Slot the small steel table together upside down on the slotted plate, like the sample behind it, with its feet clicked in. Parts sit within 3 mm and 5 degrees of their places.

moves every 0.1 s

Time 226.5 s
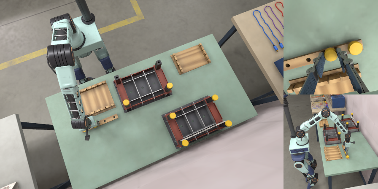C577 R420797265500600500407500464037e419665327

R500480501
R502465505
R505454509
R511451520
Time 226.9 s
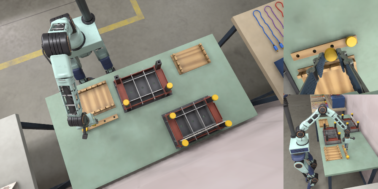C577 R422780268500600499407500464037e419656335

R517453531
R520458539
R523464544
R525470548
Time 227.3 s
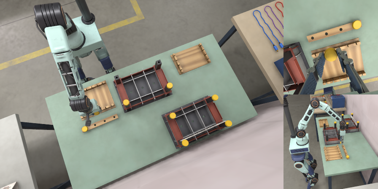C577 R432763286500600499407500464037e418641353

R526475550
R527479551
R528482552
R528486553
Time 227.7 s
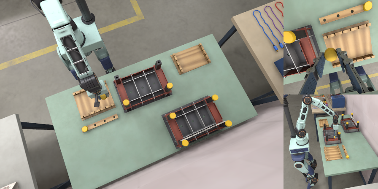C577 R444753308500600499407500464037e415632371

R529489554
R529492554
R528496552
R523503544
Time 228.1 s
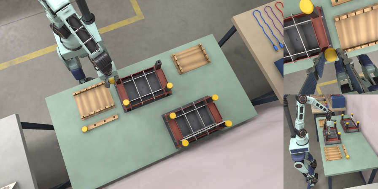C577 R457751331500600499407499464037e410628383

R518509533
R510515518
R503517506
R500511500
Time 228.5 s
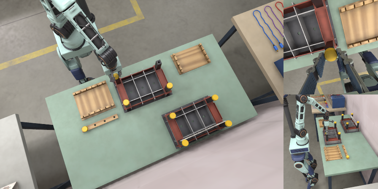C577 R461757338500600500407500464037e412629384

hold
R500500500
R500500500
hold
R501502501
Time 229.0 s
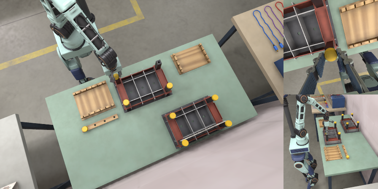C577 R461757338500600500407500464037e413629384

R501503501
R501504501
R500505500
R500506500
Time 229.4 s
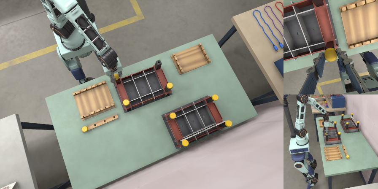C577 R461759338500600500407500464037e414629383

R500508500
R500509500
R500509500
R500509500
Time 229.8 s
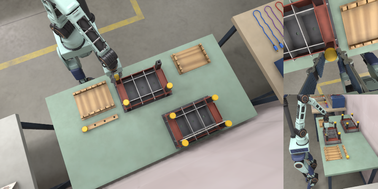C577 R461762338500600500407500464037e416630382

R500512500e510503498
hold
hold
hold
R500506500
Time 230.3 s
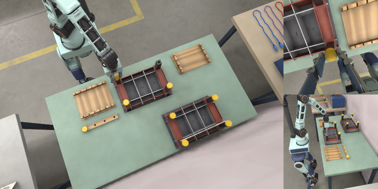C577 R461762338500600500407500464037e417630382

R500501500500500500517
R500500500
hold
hold
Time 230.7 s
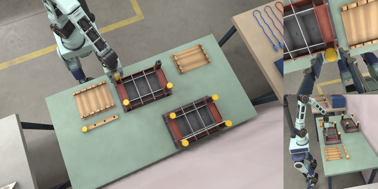C577 R461762338500600500407500464054e416630382

R500498500
R500491500
R500483499
R498476495
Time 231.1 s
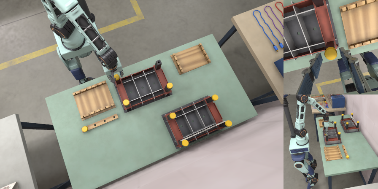C577 R461758338500600500407500464054e414629384

R495475488
R490483476
R485493464
R480504454
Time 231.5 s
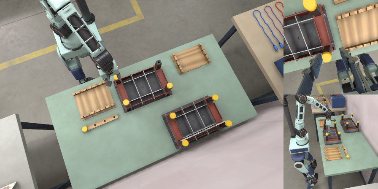C577 R457750328500600500407500464054e411628383

R476513450
R474519451
R472522452
R471523454
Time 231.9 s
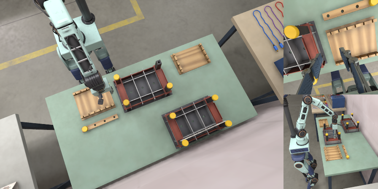C577 R445757307500600501407500464054e417633370

R470524455
R469525456
R469526458
R467527459
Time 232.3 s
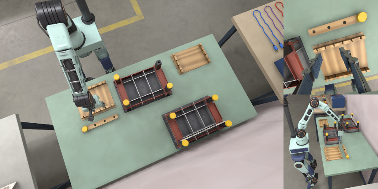C577 R431768288500600501407500464054e419641353

R466527460
R464527461
R464527463
R465525466
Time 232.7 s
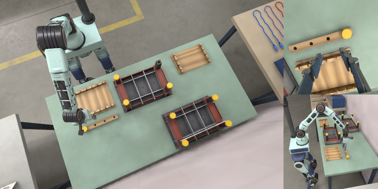C577 R415781271500600501407501464054e415652337

R469522470
R477517478
R485511486
R493504493
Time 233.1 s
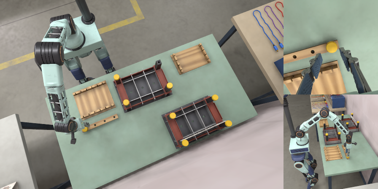C577 R404788261500600501407501464054e410661327

R498500498
hold
hold
R502509497
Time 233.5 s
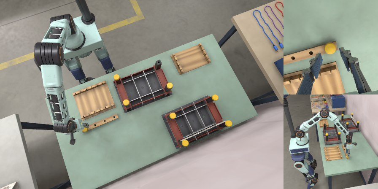C577 R403789261500600500407500464054e410661327

R503517495e506513492
R502521496
R501519498
R500512499
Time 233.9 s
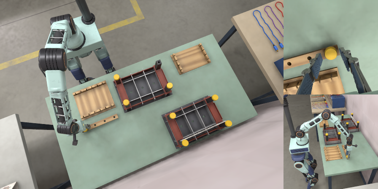C577 R404797259500600500407500464054e411667323

hold
hold
R500500501500500500460
R500500500500500500460
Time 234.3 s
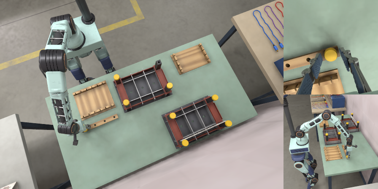C577 R404798259500600500407500464051e411667323

R500500500500500500460
R500500500500500500460
hold
hold
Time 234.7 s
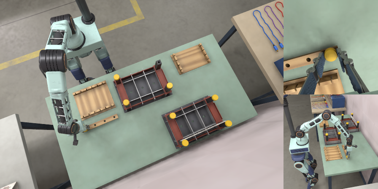C577 R404798259500600500407500464036e411667323

hold
hold
R500491500
R501481501
R505471505
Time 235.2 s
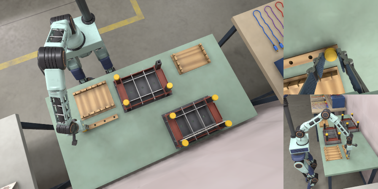C577 R405792259500600500407500464036e411665325

R512466511
R523465521
R534466529
R539470534
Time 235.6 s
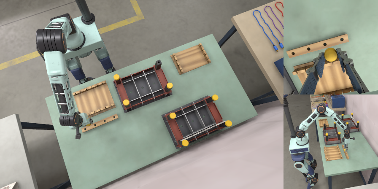C577 R417777269500600499407500464036e415652336

R540474536
R542477537
R543479537
R543480537
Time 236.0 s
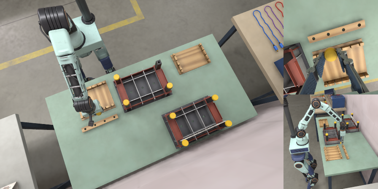C577 R435767285500600499407500464036e421643352

R543481538
R543483538
R544484538
R544485538
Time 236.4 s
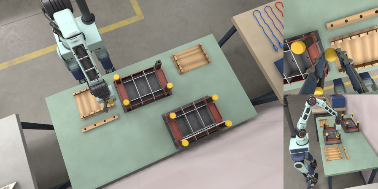C577 R455759302500600499407500464036e423637365

R544486538
R543487538
R544487539e509497520
R545488539
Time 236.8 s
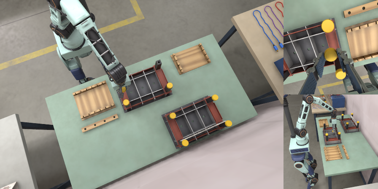C577 R475753319500600499407500464036e426635374

R545489539
R544490538
R544491538
R545492539
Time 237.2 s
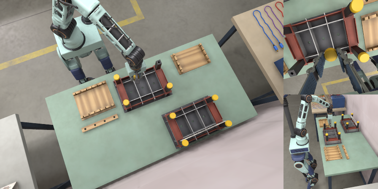C577 R495748335500600499407500464036e432636380

R546493540
R545496540
R545498539
R546501539
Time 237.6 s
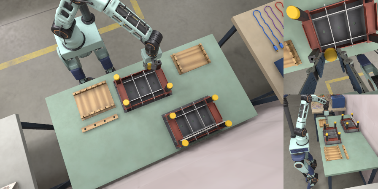C577 R516747353500600499407499464036e441640385

R543506537
R534513529
R524518521
R513520511501500499500e514512505
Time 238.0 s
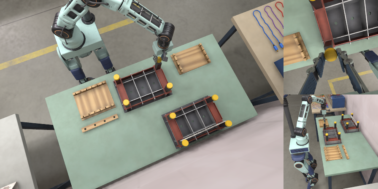C577 R529753364500600500407499464036e451647388

R504519503
R500512500
hold
hold
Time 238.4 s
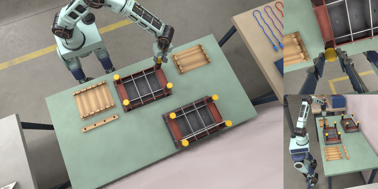C577 R530757365500600500407500464036e454649389

hold
R501501499
R502503499
R502505499
R501506500
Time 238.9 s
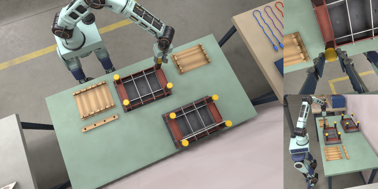C577 R530759364500600500407500464036e455650388

R500507500
R500508500
R500508500
R500509500
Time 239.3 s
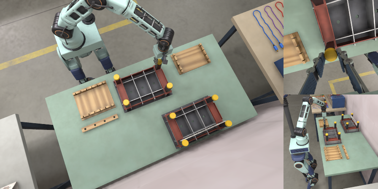C577 R530762364500600500407500464036e456651388

R500509500
R500512500
hold
hold
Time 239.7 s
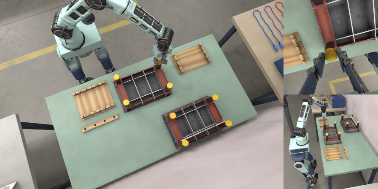C577 R530762364500600500407500464037e456651388

R500506500
R500501500500500500517
R500500500
hold
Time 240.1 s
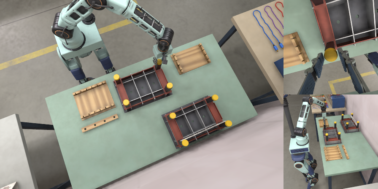C577 R530762364500600500407500464049e456651388

hold
R501498500500500500526
R501490500
R499480500
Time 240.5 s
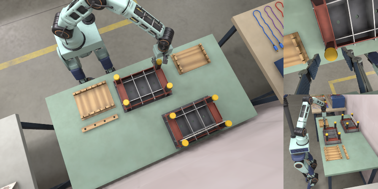C577 R530760364500600500407500464071e455650388

R493471501
R486466503
R474468506
R464472508
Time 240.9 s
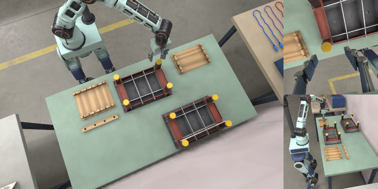C577 R524747366501600500407500464080e446642390

R466481508
R476489506
R489496503
R497499500
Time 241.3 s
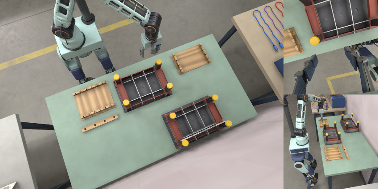C577 R513741368501600500407501464080e435636392

hold
hold
hold
hold
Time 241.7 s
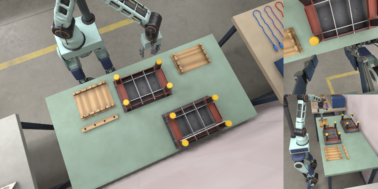C577 R513741368500600500407500464080e435636392

hold
hold
hold
hold
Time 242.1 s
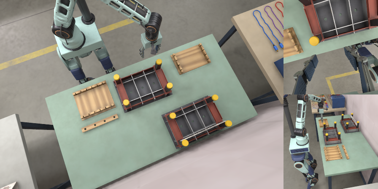C577 R513741368500600500407500464080e435636392

hold
hold
hold
hold
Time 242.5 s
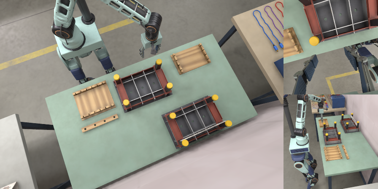C577 R513741368500600500407500464080e435636392

done
